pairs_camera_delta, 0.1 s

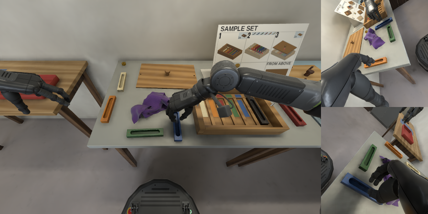R 70 44 473, 0 60 80, -100 1 0, 13, tips 15 33 124, 24 61 125, 7 60 126, -10 40 66, -21 39 59. L -378 -3 392, 0 60 80, -94 28 -21, 96, tips 15 12 123, 23 -106 124, 6 -106 125, -10 -40 66, -21 -38 60. Base. Head 0 43. Camera 467, 0 -60 -80

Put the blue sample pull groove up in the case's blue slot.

R: position x=+0 y=+1 z=+2 grip=+3 thumb thumb_x=+0 thumb_y=-2 thumb_z=+0 index index_x=+0 index_y=+2 index_z=+0 middle middle_x=+0 middle_y=+3 middle_z=+0 ring ring_x=+0 ring_y=+0 ring_z=+0 little little_x=-1 little_y=+0 little_z=+0 | L: position x=+0 y=+0 z=+0 thumb thumb_x=+0 thumb_y=+0 thumb_z=+0 index index_x=-1 index_y=+0 index_z=+0 middle middle_x=+0 middle_y=+0 middle_z=+0 ring ring_x=+0 ring_y=+0 ring_z=+0 little little_x=+0 little_y=+0 little_z=+0 | base forward=+0 left=+0 turn_left=+0.0 | head pan=-0.2 tilt=+0.0
